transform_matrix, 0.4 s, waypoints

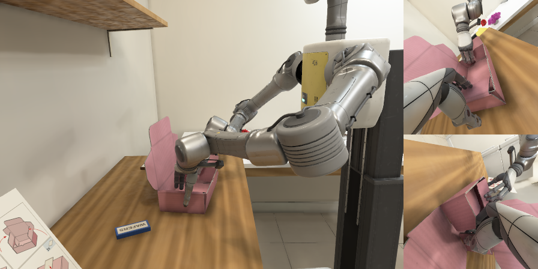R 566 -89 36, 53 -8 -85, 16 99 1, 0, tips 17 41 133, 24 54 134, 6 54 134, -12 53 131. L 582 148 66, 16 -7 -99, -13 99 -9, 78, tips 12 -11 136, 25 -102 138, 6 -108 134, -11 -112 131. Base. Camera 525 1009 489, 0 -97 -25, -100 2 -5
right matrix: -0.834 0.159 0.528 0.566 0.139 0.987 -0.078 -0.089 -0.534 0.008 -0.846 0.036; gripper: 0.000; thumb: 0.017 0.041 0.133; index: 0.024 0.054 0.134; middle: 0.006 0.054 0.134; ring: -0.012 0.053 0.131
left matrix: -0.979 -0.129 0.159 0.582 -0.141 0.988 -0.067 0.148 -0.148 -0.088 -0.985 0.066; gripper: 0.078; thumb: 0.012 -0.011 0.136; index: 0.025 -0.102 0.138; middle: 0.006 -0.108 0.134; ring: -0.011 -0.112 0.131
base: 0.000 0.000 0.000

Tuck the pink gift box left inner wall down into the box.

right matrix: -0.838 0.159 0.522 0.566 0.140 0.987 -0.077 -0.089 -0.527 0.008 -0.850 0.033; thumb: 0.011 0.073 0.117; index: 0.020 0.032 0.121; middle: 0.006 0.049 0.132; ring: -0.011 0.049 0.130
left matrix: -0.947 0.079 0.310 0.601 0.060 0.996 -0.068 0.146 -0.314 -0.046 -0.948 0.063; gripper: 0.093; thumb: 0.010 0.003 0.134; index: 0.025 -0.108 0.134; middle: 0.006 -0.104 0.136; ring: -0.011 -0.105 0.131
